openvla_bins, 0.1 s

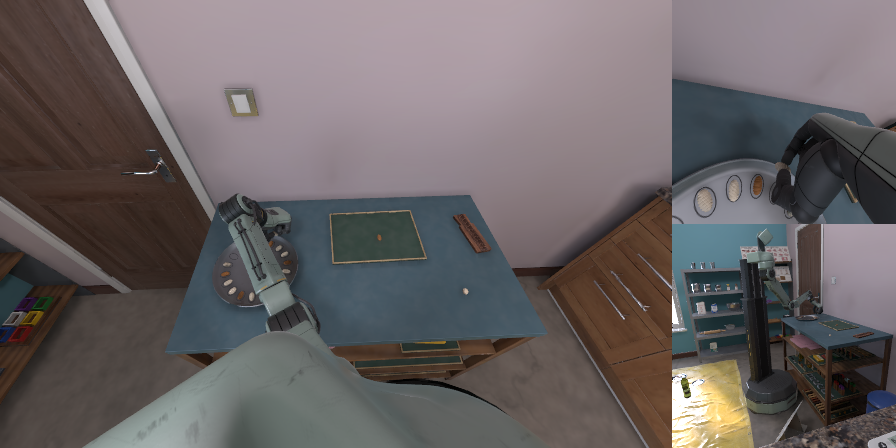R -218 41 918, -7 67 74, 63 -54 55, 0, tips 22 42 128, 25 69 131, 8 53 78, -14 50 69. Base. Camera 1602, 0 -65 -76

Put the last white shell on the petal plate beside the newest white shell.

111 133 124 127 123 123 0 128 128 128 128 128 128 128 128 128 128 128 128 128 128 128
